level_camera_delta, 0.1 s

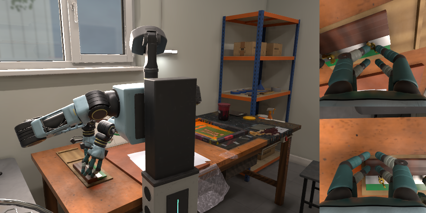R -331 520 982, -37 88 -29, -62 0 78, 9, tips 19 -13 131, 19 13 131, -19 13 131, -19 -13 131. L -365 522 1132, 0 100 0, -36 0 93, 10, tips 19 13 131, 19 -13 131, -19 -13 131, -19 13 131. Base. Camera 574, 0 21 98, 100 0 0

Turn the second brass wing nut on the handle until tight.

R500507501500500500499t500500500i500499500m500506502r500495502 L500501488500575500499t500500500i500500500m500501500r500500500 B500500500
